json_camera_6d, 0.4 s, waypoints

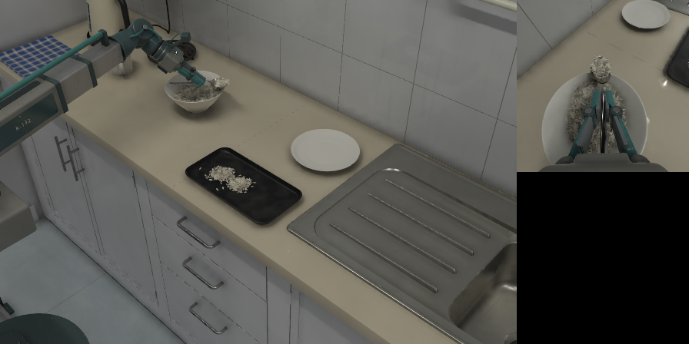R -181 -283 1932, 75 55 36, -11 64 -76, 5. Base. Camera 1131, -2 -77 -64
{"arm": {"position": [-0.181, -0.283, 1.932], "rotation": [0.649, -0.534, -0.542, -0.109, 0.640, -0.761], "gripper": 0.005}, "base": [0.000, 0.000, 0.000]}

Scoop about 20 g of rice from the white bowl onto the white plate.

{"arm": {"position": [-0.082, -0.252, 1.893], "rotation": [0.618, -0.453, -0.643, -0.308, 0.612, -0.728], "gripper": 0.000}, "base": [0.000, 0.000, 0.000]}
